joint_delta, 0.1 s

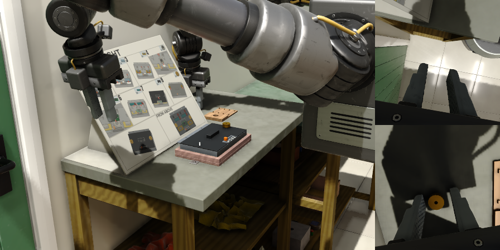R joints 102 9 -128 63 -68 21 45, 649 -225 16, 2 -14 -99, -99 -16 0, 35. L joints 133 52 -125 113 -67 31 -116, 474 329 186, 2 -26 -97, -100 -5 0, 27. Torso joints 684. Base. Camera -169 944 486, 55 -76 -35, -82 -58 -3

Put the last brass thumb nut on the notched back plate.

R500500500499500500500481 B500500500
